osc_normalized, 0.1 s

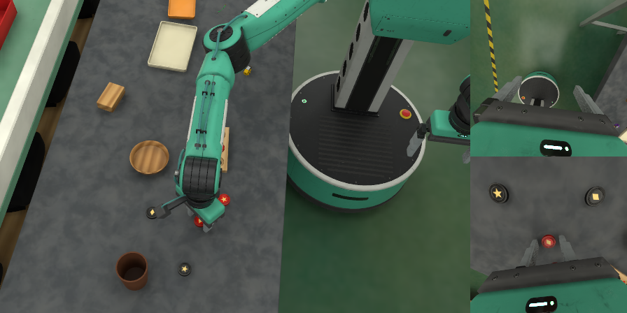R 737 -528 17, 0 1 -100, -65 -76 -1, 44. L 602 -33 213, 0 0 -100, 0 -100 0, 110. Camera 1225 -471 1129, -51 0 -86, -10 99 7

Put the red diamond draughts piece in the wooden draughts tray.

[0.000, 0.000, 0.000, 0.000, 0.000, 0.000, 0.53, 0.000, 0.000, 0.000, 0.000, 0.000, 0.000, -1.00]
